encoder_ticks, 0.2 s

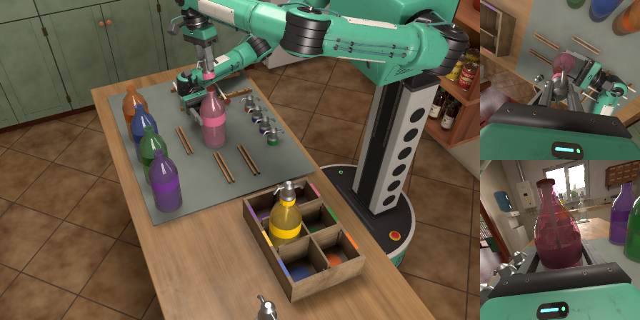R joints 30 26 -31 80 -53 71 -86, 602 -81 114, -6 100 4, 100 6 0, 79. L joints 107 -7 -101 63 -71 100 84, 599 -110 291, -7 22 -97, 27 -93 -23, 27. Torso joints 701. Base. Camera 980 984 1055, -28 -64 -71, -91 42 -2
2385,2349,1691,2961,1439,2855,1070,79,3262,1966,902,2761,1243,3185,3003,27,701,0,0,2048

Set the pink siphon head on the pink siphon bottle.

2384,2348,1693,2962,1442,2855,1069,69,3252,1956,896,2749,1236,3176,3000,17,701,0,0,2048
